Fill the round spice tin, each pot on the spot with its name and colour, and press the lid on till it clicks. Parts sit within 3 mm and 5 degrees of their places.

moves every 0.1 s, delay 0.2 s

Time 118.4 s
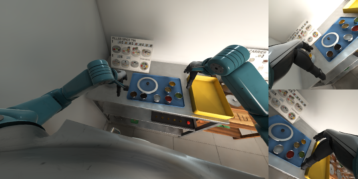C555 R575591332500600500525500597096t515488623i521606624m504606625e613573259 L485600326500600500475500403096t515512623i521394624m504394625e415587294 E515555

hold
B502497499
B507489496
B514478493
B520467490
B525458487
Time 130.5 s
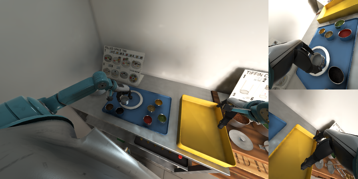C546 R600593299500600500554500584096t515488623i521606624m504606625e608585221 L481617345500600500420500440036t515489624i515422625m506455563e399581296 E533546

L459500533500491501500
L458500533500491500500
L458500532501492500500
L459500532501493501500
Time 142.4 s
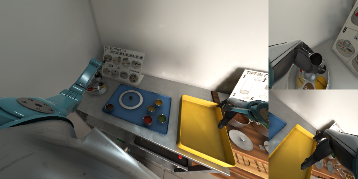C546 R600593299500600500554500584096t515488623i521606624m504606625e608585221 L419623409511594532594500467035t515488624i515421625m506455563e424587313 E533546

hold
hold
hold
L500505500
L500510499
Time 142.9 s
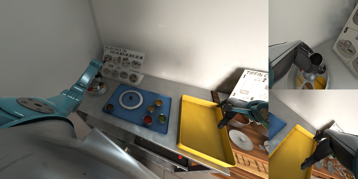C546 R600593299500600500554500584096t515488623i521606624m504606625e608585221 L419624409511594533595500468035t515488624i515421625m506455563e424587313 E533546

L500514499499500500500
L500516500
L500519500
L500520500
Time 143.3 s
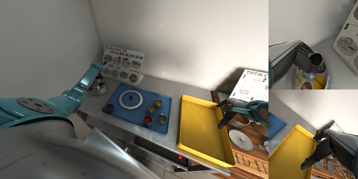C546 R600593299500600500554500584096t515488623i521606624m504606625e608585221 L419628409511594532595500468035t515489624i515421625m506455563e425588313 E533546

L500519500
L500515500
L500509500
L500505500
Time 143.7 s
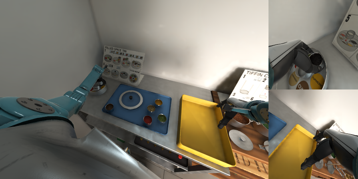C546 R600593299500600500554500584096t515488623i521606624m504606625e608585221 L419636409511594532595500468035t515488624i515421625m506455563e427589312 E533546

hold
hold
Lt500489500i501510499
L500502500t500496500i500504500
Lt500501500i500499500
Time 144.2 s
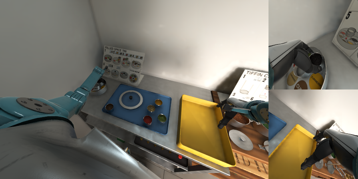C546 R600593299500600500554500584096t515488623i521606624m504606625e608585221 L419638409511594532595500468035t515489624i515421625m506455563e428590312 E533546

Lt500501500
Lt500502500i500498500
Lt500502500i500498500
L500498500t500503500i500496500
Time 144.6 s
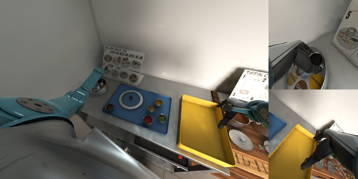C546 R600593299500600500554500584096t515488623i521606624m504606625e608585221 L419639409511594532595500468038t515491624i515420625m506455563e428590312 E533546

L500489500t500502500i500496500m500500502
L501479499i500496500m500501506
L506470497500503501500t500503500i500495500m500500506e489495498
L515468493499507502500m500500506
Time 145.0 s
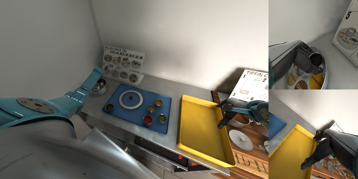C546 R600593299500600500554500584096t515488623i521606624m504606625e608585221 L419637409511594532595500468043t515493624i515416626m506455563e428590312 E533546

L530476486498511502500t500502500m500500505
L543488480498513503500m500501504
L550496478497514503500m500500503
L552499477497515503500
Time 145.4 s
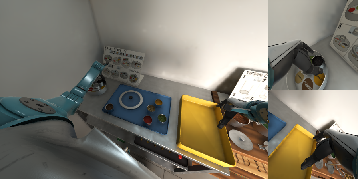C546 R601594299500600500554500584096t515488623i521606624m504606625e608585221 L429625404512595529590502457047t515496624i515411626m506456572e424591309 E533546

L552500477497515503500m500500501e506508494
L551500477498514503500e507507496
L551500477498515503500e511507497
L552501477497515503500e514507498
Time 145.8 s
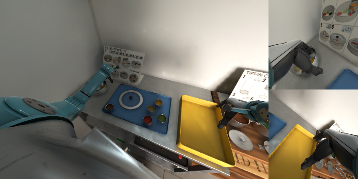C546 R601594299500600500554500584096t515488623i521606624m504606625e608585221 L448624396512596524581504441047t515496624i515411626m506456574e426594306 E533546

L552500477497514503500e516506500
L551500477497514503500
L551500477498515503500
L551500477498515503500
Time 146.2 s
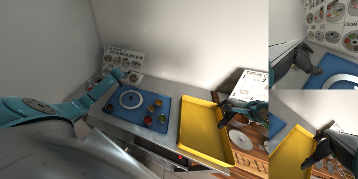C546 R601594299500600500554500584096t515488623i521606624m504606625e608585221 L470624386512598518566506425047t515496624i515411626m506456574e432597306 E533546

L551500477498515503500
L551500477497514503500e525502504
L552500477497514503500e527500504
L551500477498515503500e529500503
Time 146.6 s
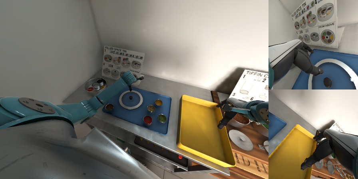C546 R601593299500600500554500584096t515488623i521606624m504606625e608585221 L492624376510599513548506412047t515496624i515411626m506456574e441599306 E533546

L551500477498515503500e530499501
L551500476497514503500e532498501
L552499476497514503500
L551500477498515503500
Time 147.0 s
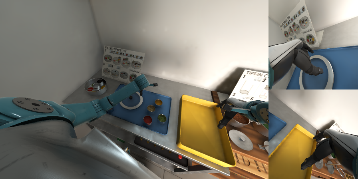C546 R601593299500600500554500584096t515488623i521606624m504606625e608585221 L514624366507599508528505404047t515496624i515411626m506456574e453599307 E533546

L551502477498515503500
L550504477498514503500
L542508481498512502500
L530512486498509502500
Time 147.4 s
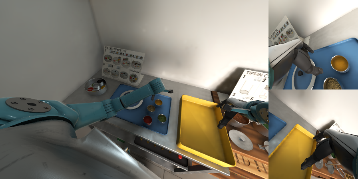C546 R601594299500600500554500584096t515488623i521606624m504606625e608585221 L538625354503600502504502400047t515496624i515411626m506456574e472597306 E533546

L517513492499506501500
L507510497500504500500
L501506499
L500502500
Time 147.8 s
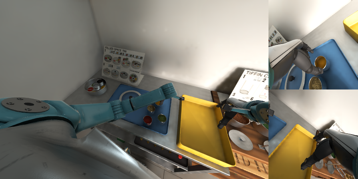C546 R601594299500600500554500584096t515488623i521606624m504606625e608585221 L549630349500600500492500400047t515496624i515411626m506456574e478596304 E533546

hold
hold
hold
L499508501
L499516501500501500500t500497500i500502500e496502500
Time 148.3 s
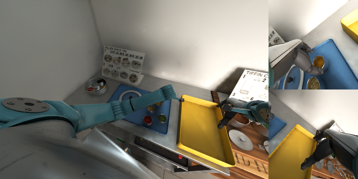C546 R601594299500600500554500584096t515488623i521606624m504606625e608585221 L550631349500600500491500400047t515496624i515411626m506456574e478596304 E533546

L499518500t500495500i500504500
L499514500
L500510500t500496500i501504500
L500505500t500496500i501504500
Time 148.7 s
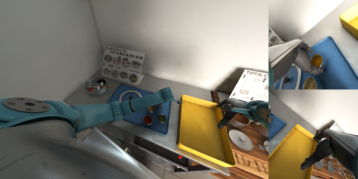C546 R601593299500600500554500584096t515488623i521606624m504606625e608585221 L549636349500600500490500401043t515493624i515414626m506456574e476597304 E533546

L500502500t500496500i500504500
Lt500496500i500505500
L500500500i500505500
Lt500501500i500501500
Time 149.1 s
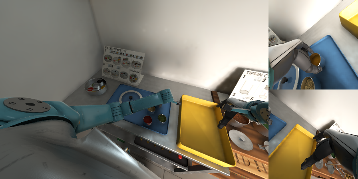C546 R601593299500600500554500584096t515488623i521606624m504606625e608585221 L549638349500600500490500401035t515488624i515420626m506456574e476597303 E533546

Lt500495500i500505500m500500499
Lt501489499i501510499m500500497
Lt501486499i501513499
Lm500500497
L500498500t501486498i501514498m500500497
L500489500m500500497
L500478500m500500497
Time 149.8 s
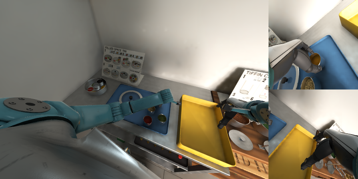C546 R601593299500600500554500584096t515488623i521606624m504606625e608585221 L549638349500600500490500401033t515487624i515421626m506456571e476597303 E533546

L499467501500499500500
L494461503499498500500m500500497
L479464509499497500500
L463473516500496500500m500500497e475497515
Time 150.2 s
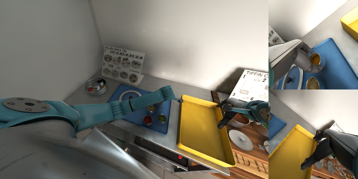C546 R601593299500600500554500584096t515488623i521606624m504606625e608585221 L549630349500600500490500400033t516487624i515421626m506456568e477596305 E533546

L452486520500496501500
L448494522500497501500m500499498
L448499522500497501500
L448500522500496500500
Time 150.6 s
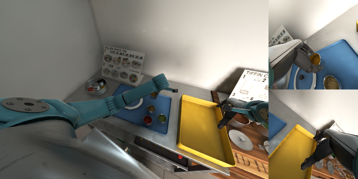C546 R601594299500600500554500584096t515488623i521606624m504606625e608585221 L535618355500600500495500400033t516487624i515421626m506456564e468595310 E533546

L448500522499496500500
L447500522500496500500e458496503
L448500522500496501500e458494502
L448500522500497501500
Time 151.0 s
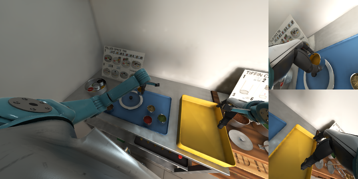C546 R601594299500600500554500584096t515488623i521606624m504606625e608585221 L513618364500600500500500400034t516487624i515421626m506455563e450596311 E533546

L448500522500497500500
L448500522500496500500
L448500522500496500500
L448500522500496501500
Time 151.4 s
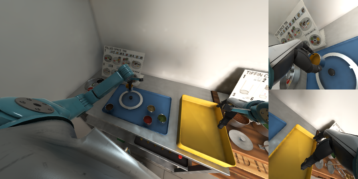C546 R600593299500600500554500584096t515488623i521606624m504606625e608585221 L490618373500600500505500400034t516487624i515421626m506455563e433593311 E533546

L447499522500496501500
L447499522500496500500
L448500522501497500500e473484496
L448500522501497500500
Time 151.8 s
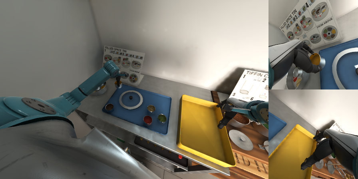C546 R601593299500600500554500584096t515488623i521606624m504606625e608585221 L468618383500600499511499401034t516487624i515421626m506455563e420588309 E533546

L448501522500496500500
L449503521500496500500
L458507517500497501500
L468510513500498501500
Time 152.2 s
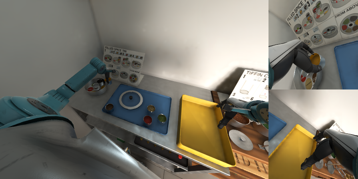C546 R601593299500600500554500584096t515488623i521606624m504606625e608585221 L445618392500600500516500401034t516487624i515421626m506455563e410582307 E533546

L481511508
L492509503501499500500
L498506501
hold
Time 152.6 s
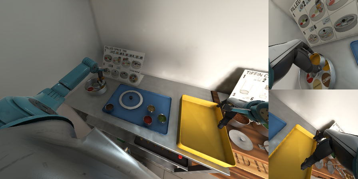C546 R601593299500600500554500584096t515488623i521606624m504606625e608585221 L431622398500600499519499402034t516487624i515421626m506455563e407580307 E533546

hold
hold
hold
L501505499t500486499
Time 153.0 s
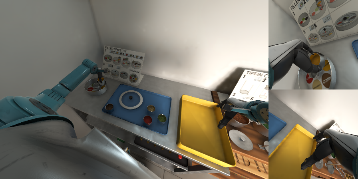C546 R601593299500600500554500584096t515488623i521606624m504606625e608585221 L430623398500600500520500402034t516487624i515421626m506455563e407580307 E533546

L501510499
L501515500
L501517500
L500519500
L500520500
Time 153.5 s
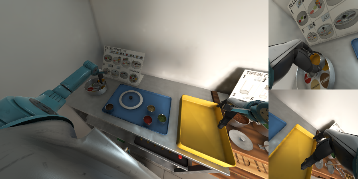C546 R601593299500600500554500584096t515488623i521606624m504606625e608585221 L431628398500600500520500402034t515487625i515421626m506455563e409583306 E533546

L500518500
L500515500
L500510500
L500505500
